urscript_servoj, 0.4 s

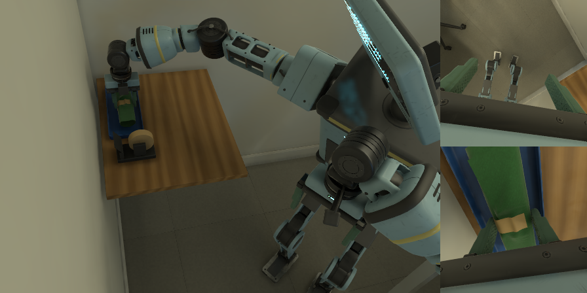R joints 59 92 -51 52 106 -74 -97, 300 -802 50, 0 1 -100, -82 57 0, 54. L joints 132 8 -68 92 -76 112 -92, 432 -8 335, 0 0 -100, 0 -100 0, 110. Torso joints 367. Base. Camera 891 35 963, -55 -37 -74, -64 76 10
servoj([1.0310, 1.5994, -0.8888, 0.9043, 1.8433, -1.2942, -1.6880]) # right
rq_move(129) # right
servoj([2.3034, 0.1466, -1.1913, 1.6014, -1.3332, 1.9620, -1.5973]) # left
rq_move(0) # left
set_torso([0.367])
set_base([0.000, 0.000, 0.0000])

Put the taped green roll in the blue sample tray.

servoj([1.0718, 1.5343, -0.8341, 0.8130, 1.7468, -1.3400, -1.7160]) # right
rq_move(142) # right
servoj([2.3031, 0.1456, -1.1919, 1.5993, -1.3334, 1.9622, -1.5984]) # left
set_base([0.000, 0.000, -0.0001])
